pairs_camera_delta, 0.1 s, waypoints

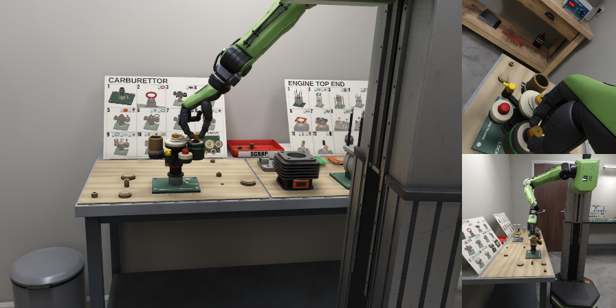R -95 -55 1152, -2 95 31, -100 -2 0, 11, tips 15 33 124, 23 60 125, 6 59 124, -10 40 65. Base. Camera 414, 4 -96 -27

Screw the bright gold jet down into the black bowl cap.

position x=-1 y=+1 z=+0 rotation rx=-2.3 ry=+15.0 rz=+5.3 grip=-11 thumb thumb_x=+1 thumb_y=+16 thumb_z=-5 index index_x=-1 index_y=-8 index_z=-2 middle middle_x=+0 middle_y=-7 middle_z=-2 ring ring_x=+0 ring_y=+0 ring_z=-4 | base forward=+0 left=+0 turn_left=+0.0
